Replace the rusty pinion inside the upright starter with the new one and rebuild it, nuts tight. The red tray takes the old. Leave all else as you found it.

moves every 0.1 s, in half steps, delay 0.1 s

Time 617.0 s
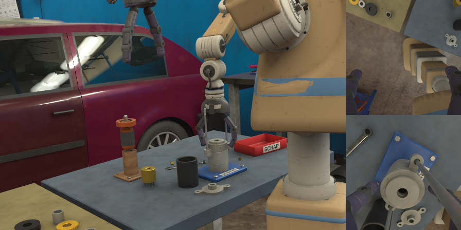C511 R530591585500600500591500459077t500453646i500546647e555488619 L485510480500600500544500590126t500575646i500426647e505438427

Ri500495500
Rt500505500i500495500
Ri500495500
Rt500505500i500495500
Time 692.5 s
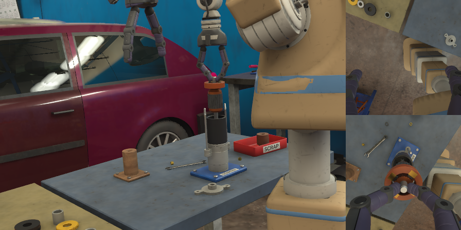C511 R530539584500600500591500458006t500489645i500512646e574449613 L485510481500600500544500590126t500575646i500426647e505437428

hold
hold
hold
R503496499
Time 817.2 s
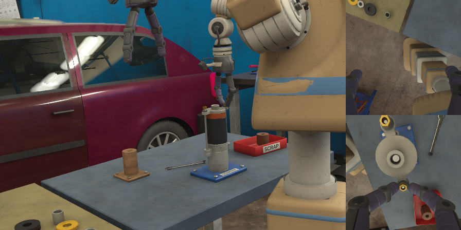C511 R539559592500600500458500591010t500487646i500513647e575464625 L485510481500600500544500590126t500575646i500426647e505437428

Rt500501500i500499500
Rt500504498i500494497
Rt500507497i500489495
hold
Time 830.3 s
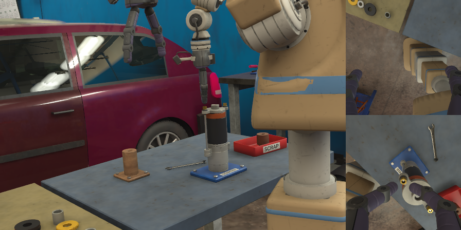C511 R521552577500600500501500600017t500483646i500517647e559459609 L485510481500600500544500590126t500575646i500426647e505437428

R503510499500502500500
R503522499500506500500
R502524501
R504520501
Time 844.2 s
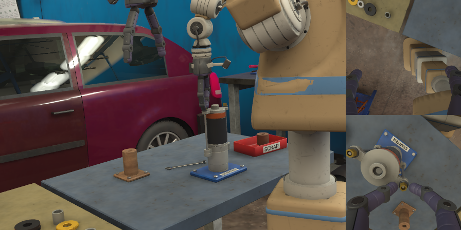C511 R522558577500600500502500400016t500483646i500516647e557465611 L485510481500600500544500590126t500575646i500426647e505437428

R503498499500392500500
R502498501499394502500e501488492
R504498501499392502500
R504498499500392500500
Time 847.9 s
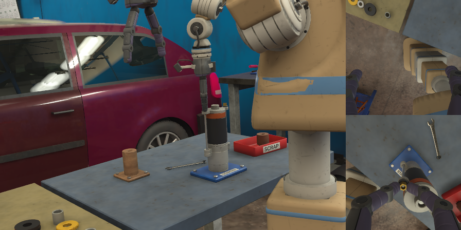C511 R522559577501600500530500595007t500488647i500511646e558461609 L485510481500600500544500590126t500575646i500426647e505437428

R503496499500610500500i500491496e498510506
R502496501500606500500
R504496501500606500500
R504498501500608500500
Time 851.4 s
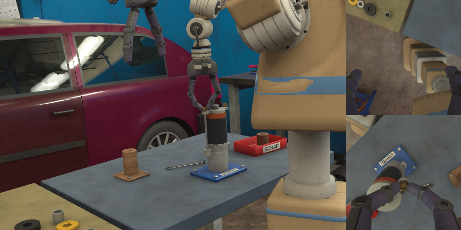C511 R521559577500600500400500501009t500487647i500513647e556469613 L485510481500600500544500590126t500575646i500426647e505437428

Ri500503500
Rt500498500i500501500
hold
R503498499499494502500
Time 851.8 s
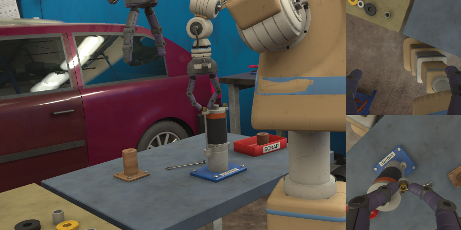C511 R521558577500600500400500500015t500484647i500516646e556469613 L485510481500600500544500590126t500575646i500426647e505437428

R503498499499460502500
R503496499500418500500
R503496499500396500500e501486492
R503496499500392500500
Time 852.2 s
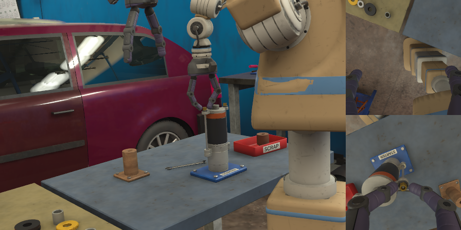C511 R521558577500600500412500452015t500484647i500516646e557467613 L485510481500600500544500590126t500575646i500426647e505437428

R503496499500392500500
R504498501500392500500
R502498501500392500500e501488492
R503498499500392500500
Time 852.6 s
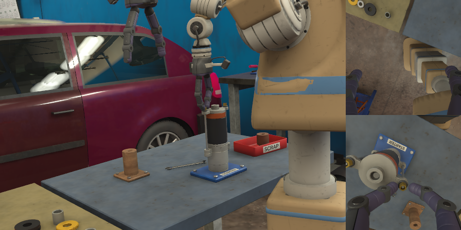C511 R521558577500600500473500404015t500484647i500516646e557465611 L485510481500600500544500590126t500575646i500426647e505437428

R503498499500390500500
R504498499499390502500e503488492
R503496499499390502500
R502496501500394500500
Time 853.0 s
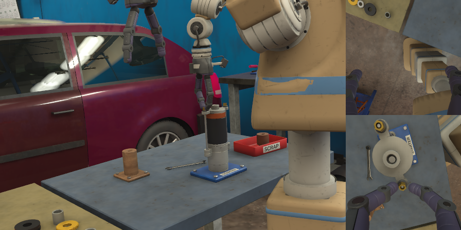C511 R522558577500600499551499414015t500484647i500516646e558462610 L485510481500600500544500590126t500575646i500426647e505437428

R502498501502392501500
R503498499500392500500e500488489
R503498499500392500500
R504498501499392502500
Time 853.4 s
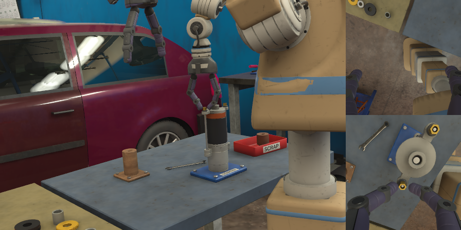C511 R521558577500600500599500487015t500484647i500516646e558460608 L485510481500600500544500590126t500575646i500426647e505437428

R504498501499392502500e501488490
R503498499500392500500
R503498499500390500500
R502498501500392500500
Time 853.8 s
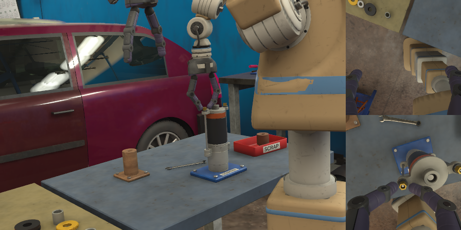C511 R522558577501600500578500563015t500484647i500516646e558457606 L485510481500600500544500590126t500575646i500426647e505437428

R502498501500390500500e498502499
R502498501499394502500
R502498501499392502500
R503498499500390500500e498502499
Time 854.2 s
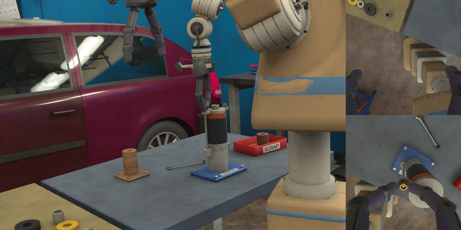C511 R521558577500600500519500598015t500484647i500516646e558457605 L485510481500600500544500590126t500575646i500426647e505437428

R503498499500392500500
R502500501500398500500
R502500501500432500500
R503498499500472500500
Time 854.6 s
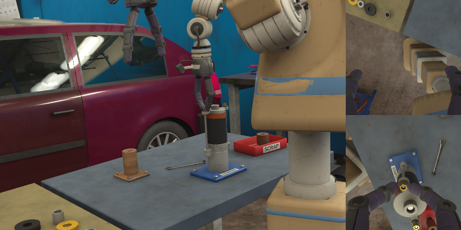C511 R521559577500600500453500588015t500484647i500516646e558456605 L485510481500600500544500590126t500575646i500426647e505437428

hold
hold
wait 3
R504500501
hold
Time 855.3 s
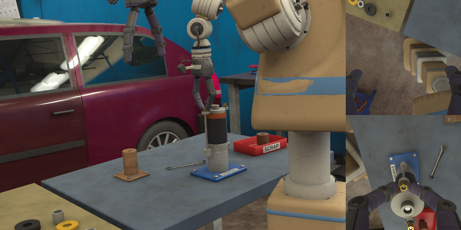C511 R522559577500600500451500587015t500484647i500516646e558456605 L485510481500600500544500590126t500575646i500426647e505437428

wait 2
Rt500506499i500495500
hold
R501496498t500506500i500495500
Rt500501500i500499500
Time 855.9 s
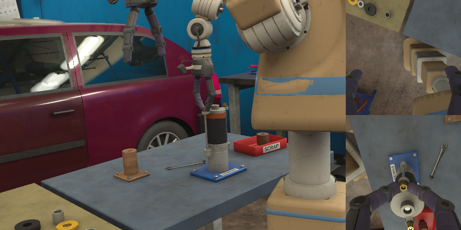C511 R522559577500600500451500587009t500488646i500513647e558456605 L485510481500600500544500590126t500575646i500426647e505437428

Rt500504498i500494497
R502498501t500507496i500489495
R502498501499520502500
R503496499500562500500t500508497
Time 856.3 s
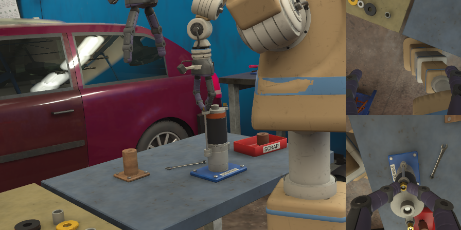C511 R521559577500600500456500590006t500488646i500511646e558457605 L485510481500600500544500590126t500575646i500426647e505437428

R503496499500596500500
R502496501500606500500t500507497
R502496501500608500500
R502496501502608501500
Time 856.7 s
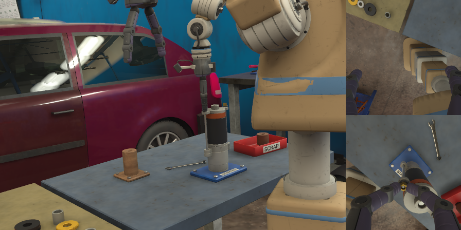C511 R521559577500600500528500596006t500488646i500511646e558460608 L485510481500600500544500590126t500575646i500426647e505437428

R503498499502608501500e496510505
R503496499500610500500
R504496501500610500500
R504498501500606500500
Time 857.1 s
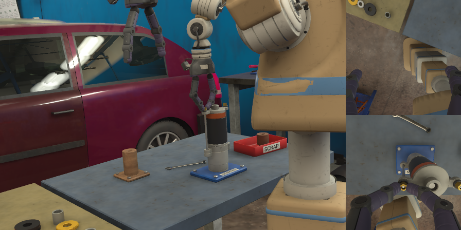C511 R521559577500600500589500545006t500488646i500511646e557463610 L485510481500600500544500590126t500575646i500426647e505437428

R504496501500606500500e498508506
R504496499500610500500
R504496499500610500500
R504496499500608500500
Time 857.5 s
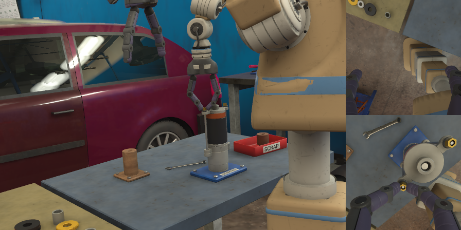C511 R521559577500600500591500458006t500488646i500511646e557465611 L485510481500600500544500590126t500575646i500426647e505437428

R504496499500606500500e497510503
R503496499500606500500
R504496499500608500500
R504496499500610500500
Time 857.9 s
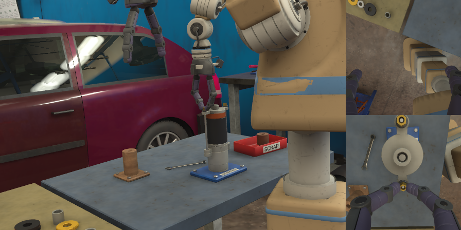C511 R521559577500600500543500410006t500488646i500511646e557467613 L485510481500600500544500590126t500575646i500426647e505437428

R504496499498610499500e497508501
R503496499498608499500
R503496499500610500500e496504499
R504496499500608500500e498494493
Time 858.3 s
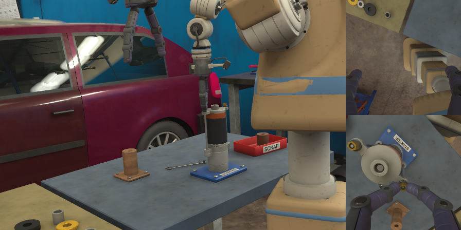C511 R521559577500600500464500407006t500488646i500511646e556469613 L485510481500600500544500590126t500575646i500426647e505437428

R503496499500610500500
R503496499500608500500
R503496499500608500500e497510503
R503496499500610500500e499502502
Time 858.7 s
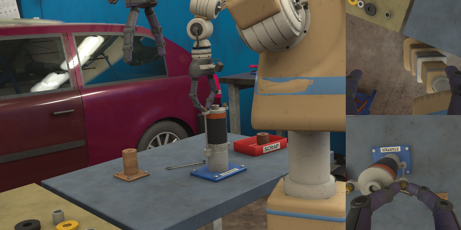C511 R521559577500600500408500462007t500488646i500512646e556470613 L485510481500600500544500590126t500575646i500426647e505437428

R503496499500588500500e501490496
R503496499500546500500
R503496499500514500500
hold
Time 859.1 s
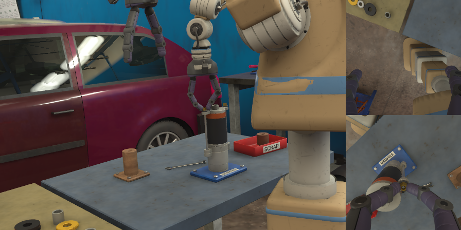C511 R521559577500600500400500501007t500488646i500512646e556468613 L485510481500600500544500590126t500575646i500426647e505437428

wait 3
R503494497
hold
hold
Rt500506498i500492497
Rt500502499i500497499
Rt500499500i500501500
Rt500497500i500503500
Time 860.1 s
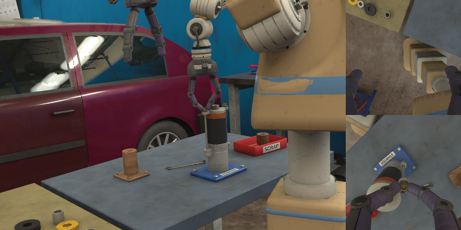C511 R521559577500600500400500501009t500487646i500513647e556468613 L485510481500600500544500590126t500575646i500426647e505437428

Rt500497500
hold
R502498501t500498500i500501500
Ri500501500
R502498501499496502500
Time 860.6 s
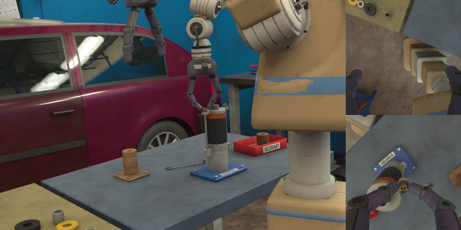C511 R521559577500600500400500500015t500484646i500515647e556468613 L485510481500600500544500590126t500575646i500426647e505437428

R503498499499460502500
R503496499500418500500e501488492
R503496499500396500500
R503496499500392500500
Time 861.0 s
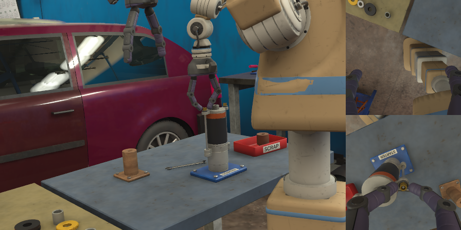C511 R521558577500600500412500453015t500484646i500516647e557466612 L485510481500600500544500590126t500575646i500426647e505437428

R503496499500392500500
R502496501500392500500e500486489
R502498501500392500500
R503498499500392500500
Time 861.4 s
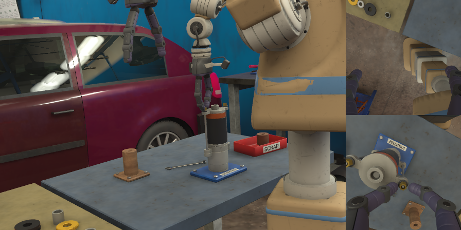C511 R521558577500600500474500403015t500484646i500516647e557464611 L485510481500600500544500590126t500575646i500426647e505437428

R503498499499394502500
R504498499499392502500e501486490
R504498499500390500500
R503496499502390501500
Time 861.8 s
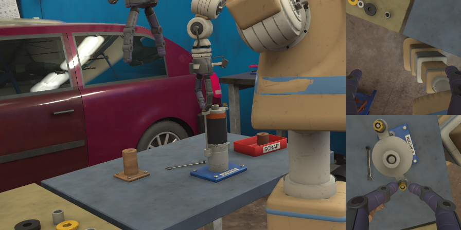C511 R522558577500600499551499414015t500484646i500516647e558461609 L485510481500600500544500590126t500575646i500426647e505437428

R502498501500392500500
R502498501500392500500e501488490
R502498501499392502500
R504498499500392500500
